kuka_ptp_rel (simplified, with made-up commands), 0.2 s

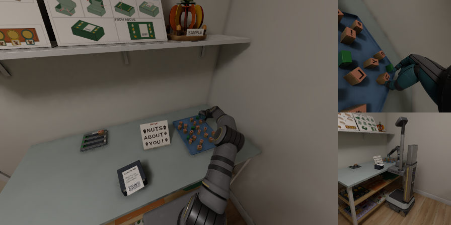R joints 54 59 24 59 17 28 -65, 591 -368 59, 16 -16 -97, 99 4 15, 18, tips 13 18 105, 12 61 106, 5 36 62. Torso joints 472. Base. Camera 21 127 677, 74 -28 -62, -36 -93 0

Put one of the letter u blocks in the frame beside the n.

PTP_REL {A1 -0.06, A2 0.78, A3 0.07, A4 -0.44, A5 -0.03, A6 -0.27, A7 -0.28}
